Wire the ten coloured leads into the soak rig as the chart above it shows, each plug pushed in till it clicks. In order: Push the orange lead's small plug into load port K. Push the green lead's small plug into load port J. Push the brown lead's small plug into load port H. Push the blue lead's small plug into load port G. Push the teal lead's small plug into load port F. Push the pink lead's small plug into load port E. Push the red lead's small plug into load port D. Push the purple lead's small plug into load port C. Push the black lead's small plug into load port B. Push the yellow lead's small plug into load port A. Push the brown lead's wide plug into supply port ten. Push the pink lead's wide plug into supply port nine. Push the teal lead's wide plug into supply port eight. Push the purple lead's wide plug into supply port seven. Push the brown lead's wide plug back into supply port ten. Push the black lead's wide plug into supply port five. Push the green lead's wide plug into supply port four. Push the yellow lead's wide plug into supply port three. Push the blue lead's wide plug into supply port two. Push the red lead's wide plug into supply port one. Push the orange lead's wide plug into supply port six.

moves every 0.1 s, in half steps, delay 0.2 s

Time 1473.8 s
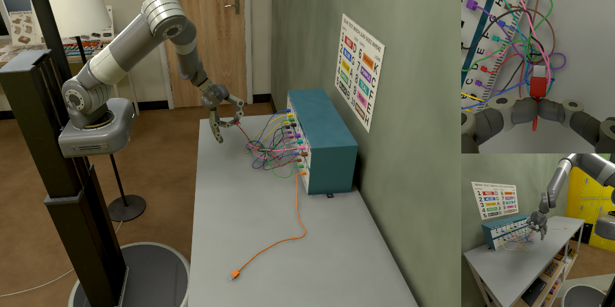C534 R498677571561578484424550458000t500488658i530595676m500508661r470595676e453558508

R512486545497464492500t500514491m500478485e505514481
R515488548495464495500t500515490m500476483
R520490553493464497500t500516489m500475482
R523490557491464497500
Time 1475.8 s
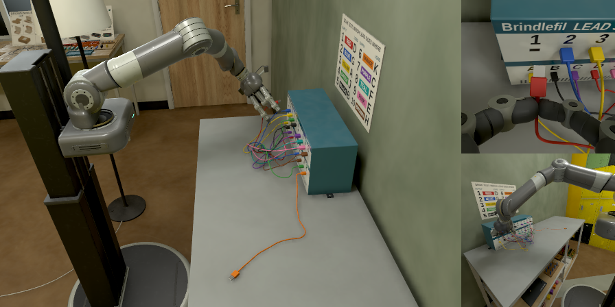C534 R539684615566574489491493401000t500489659i530595676m500508661r470595676e468584540

Rt500512492i500498501m500481487r500498501
R500500498t500509494i500496502m500486491r500496502
Rt500508495i500498501m500487492r500498501
hold
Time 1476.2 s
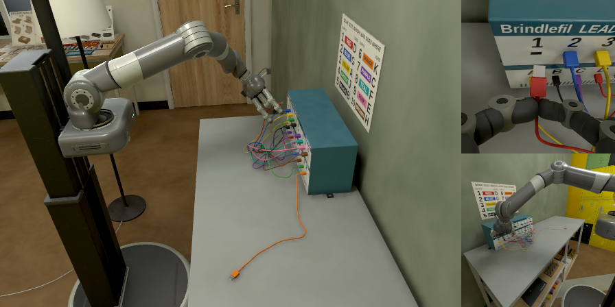C534 R541685615567574489492493401000t500489659i530594676m500508661r470594676e468586541

Ri500502499r500501499
R502502500t500507496m500490494
R508506499t500505497m500491495
R512510498t500504497i500501499m500493496r500502499
R514512497i500504498m500494497r500505498
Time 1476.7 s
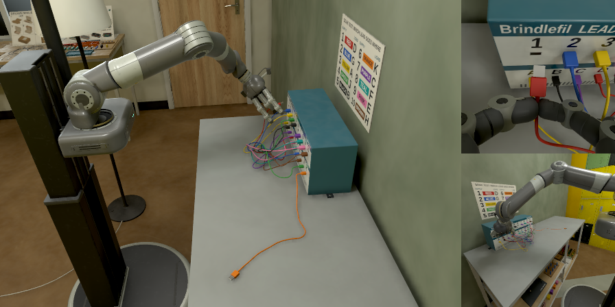C534 R541685615567574489492493401000t500488659i530593677m500508661r470593677e468586541

R514510497t500503498i500508497m500495497r500508497
R514508499i500510495r500510495
R512508500i500509495r500509495e506516497
R508506499i500507496r500508496
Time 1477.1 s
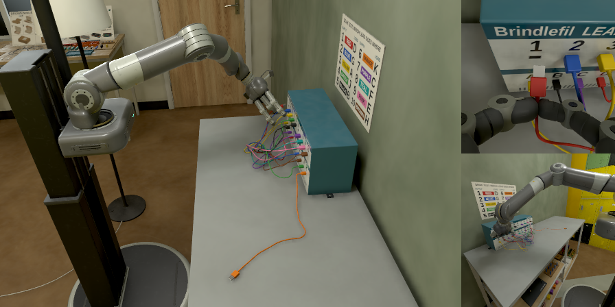C534 R544688615567574489492493401000t500488659i530598675m500508661r470598675e469588541

R506504497i500506497r500506497
hold
hold
hold
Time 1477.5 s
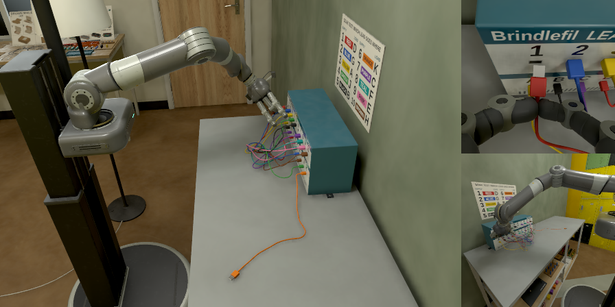C534 R546689615567574489492493401000t500488659i530608669m500508661r470609669e470591541

R502500502
R505500503
R505504505
R505506503
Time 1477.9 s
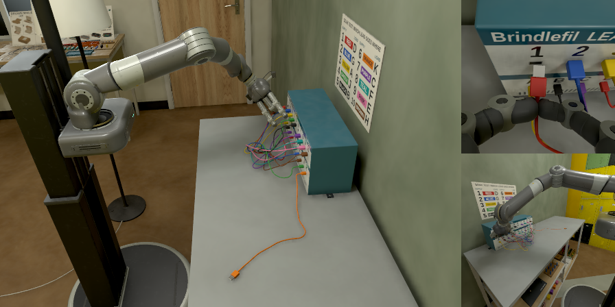C534 R547689615567574489492493401000t500488659i530610669m500508661r470609669e470591541

R505508503
R504508501
R504504501
R504498499
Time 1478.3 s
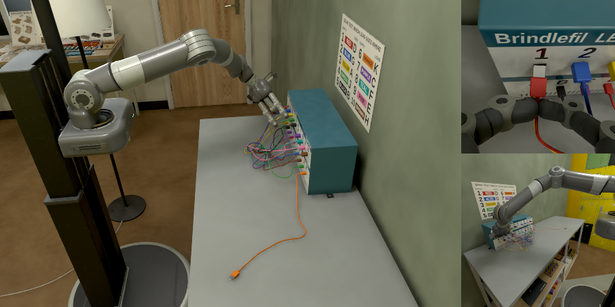C534 R548691616567574489492493401000t500488659i530610669m500508661r470609669e470592542

R504494499
R504494499500498498500
R502494498501496492500
R499492496501496484500
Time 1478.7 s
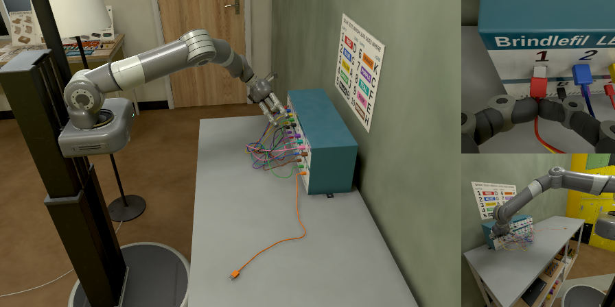C534 R548691616567574489492493401000t500488659i530610669m500508661r470609669e470593542

R499492496501496482500
R502492498501494482500
R502490498501494482500
R503488495500494480500
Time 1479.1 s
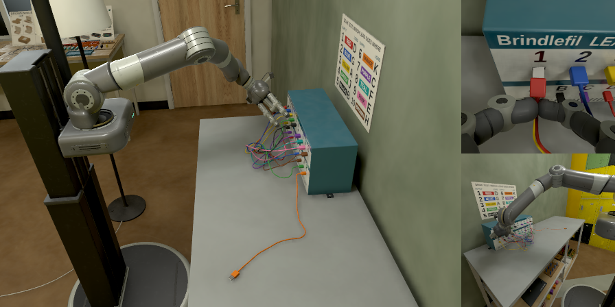C534 R548689615575566492494494400000t500488659i530610669m500508661r470609669e470591542

R505488495500494480500e503504493
R505492495503494481500e503506495
R509492494503496481500e502504498
R509488496501496482500
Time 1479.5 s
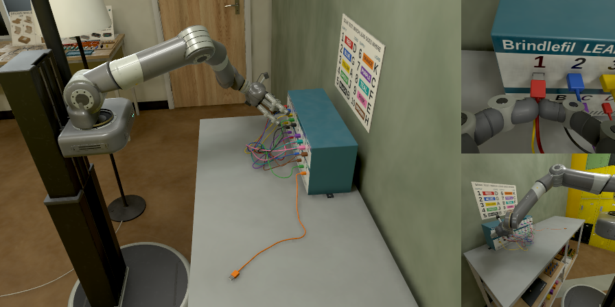C534 R548687615584554496498496400000t500488658i530610669m500509661r470609669e470590541

R508492497500496488500
hold
hold
hold
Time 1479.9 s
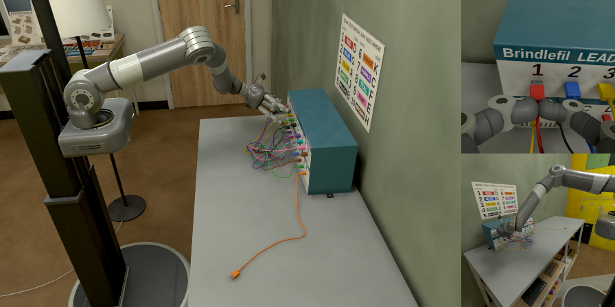C534 R549685615589546499501497400000t500488658i530610669m500509661r470609669e470590541

R508500499
R510500498
R512500498
R514500497
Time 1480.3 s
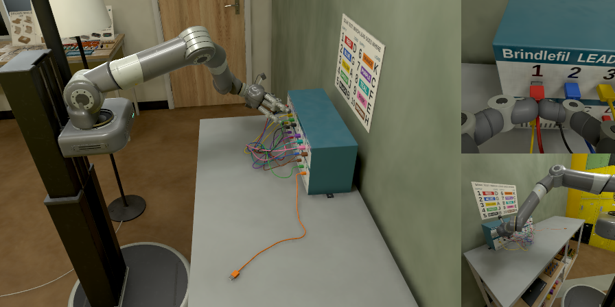C534 R549685615589545500501497400000t500488658i530610669m500509661r470609669e470590541

R515500495
R515500495
R517500495
R520502496
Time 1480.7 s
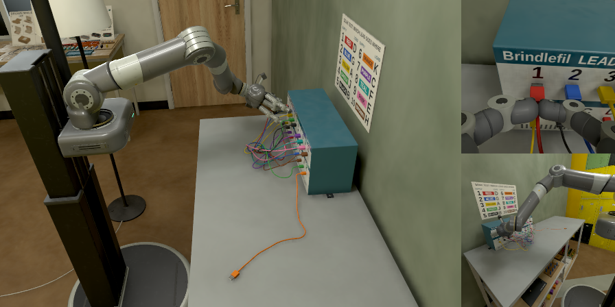C534 R550685615589545500501497400000t500488658i530610669m500509660r470610669e470590541

R521502494
R521502494
hold
hold
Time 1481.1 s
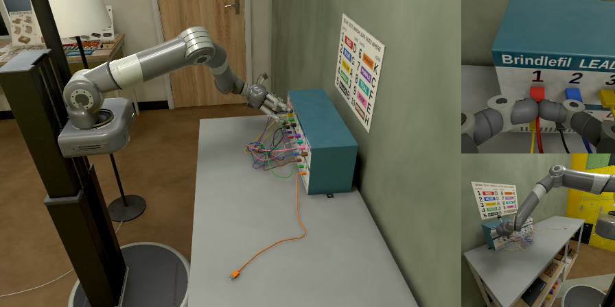C534 R551685615589545500502497400000t500488658i530610669m500509660r470610669e470591541

hold
R511502494
R506502497i500501499r500501499
R502502498t500501500i500504497m500498499r500504497
R498502498t500496500i500511492m500504500r500510492
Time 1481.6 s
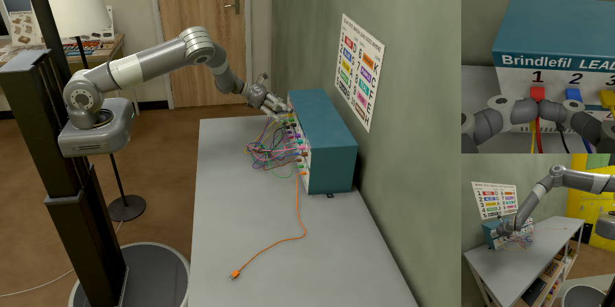C534 R551685615589545500501497400000t500488658i530610669m500509660r470610669e470591541

R496502499t500493500i500514489m500508500r500513490
R489500498t500493500r500511491
R477492498m500507500r500506495
R463480499499502504500t500498500m500505500
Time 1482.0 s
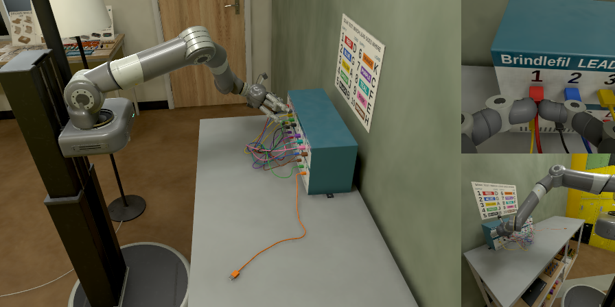C534 R551685615589545499501497400000t500486658i530617664m500510660r470616664e470590541

R455464500501502514500m500502500e487456484
R453450496500502524500r500501499e482442471
R460440495499508537500m500499500e477434472
R471436495500512545500e477442474
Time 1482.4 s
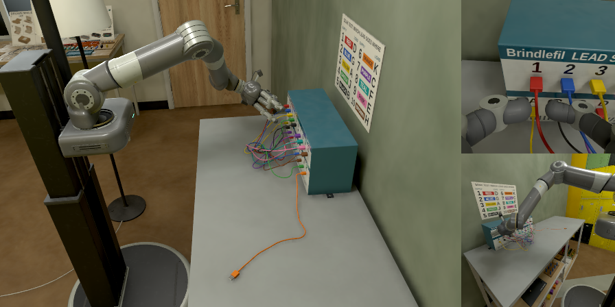C534 R543681615587549499501497400013t500481658i530624657m500518660r470624657e468584540

R476444482502518544500
R478460455504526542500
R479480427506532531500
R479500406504536522500e489476461
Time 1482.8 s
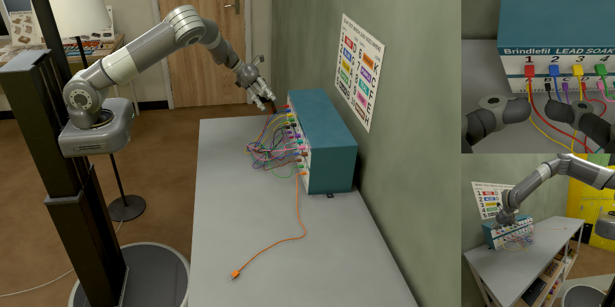C534 R536668612569572492493496400013t500481658i530625657m500517660r470625657e463572533

R479514396503538514500e489480461
R481518396501536508500e487480464
R481522396501536506500e488484466
R483522395501536506500e490486467
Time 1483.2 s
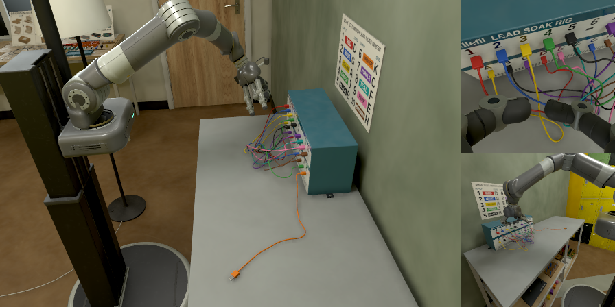C534 R530668592552583480468498405013t500481658i530625657m500517660r470625657e460565525

R485524395501536506500e490488467
R483524395501536506500e490490467
R481524396501536504500e490492467
R483522397501536504500e490492467
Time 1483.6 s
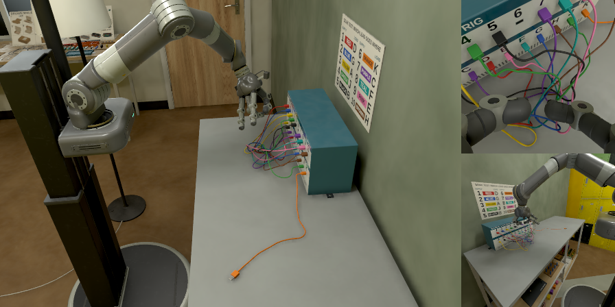C534 R526673569542585469444498417013t500481658i530625657m500517660r470625657e457562517

R483524395501538504500e490496465
R485524395503538504500e491498463
R483524397503538504500e491500463
R483522397503538504500e491502463
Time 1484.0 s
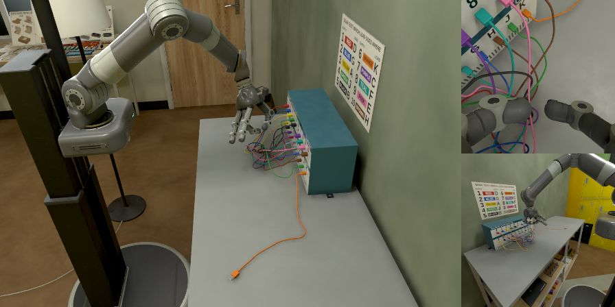C534 R522678546530587460423497436013t500481658i530625657m500517660r470625657e455560508

R483524397503538504500e491504459
R483524395502538502500e491504459
R483524395502536502500e490506457
R483522395502538502500e490510455
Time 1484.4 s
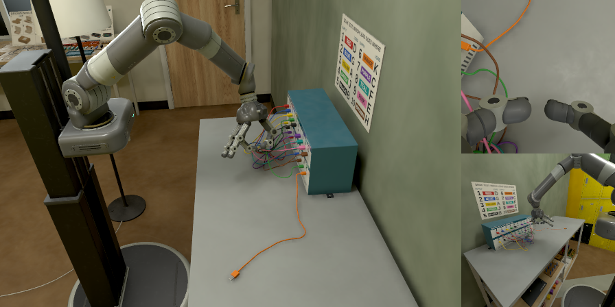C534 R518683522515588456408497461013t500481658i530625657m500517660r470625657e452560499

R483522395504538501500
R485524395504536501500
R483522395502536502500
R483522395502536500500e487520452
